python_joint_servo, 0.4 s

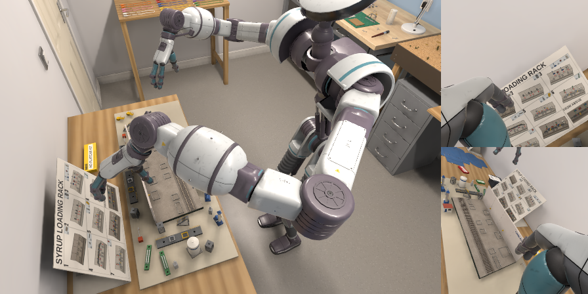R joints 33 68 -3 118 86 -80 -11, 557 -389 1163, 0 -1 -100, 74 67 -1, 119, tips 21 -14 152, 30 130 154, 6 130 155. L joints 105 48 -84 96 65 -74 51, 804 214 1216, 0 0 -100, -100 0 0, 119, tips 22 14 152, 30 -130 154, 6 -130 154. Torso joints 544. Base. Camera 691 805 1958, -21 -64 -74, -95 32 -1
right.servo_j([0.582, 1.178, -0.051, 2.062, 1.505, -1.399, -0.193])
right.gripper.move(0.119)
right.move_thumb(0.021, -0.014, 0.152)
right.move_index(0.030, 0.130, 0.154)
right.move_middle(0.006, 0.130, 0.155)
left.servo_j([1.838, 0.831, -1.465, 1.679, 1.127, -1.284, 0.891])
left.gripper.move(0.119)
left.move_thumb(0.022, 0.014, 0.152)
left.move_index(0.030, -0.130, 0.154)
left.move_middle(0.006, -0.130, 0.154)
torso.move(0.544)
base.move(0.000, 0.000, 0.000)

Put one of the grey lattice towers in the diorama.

right.servo_j([0.606, 1.148, -0.054, 2.064, 1.510, -1.421, -0.224])
left.servo_j([1.840, 0.832, -1.464, 1.682, 1.127, -1.285, 0.892])
torso.move(0.543)
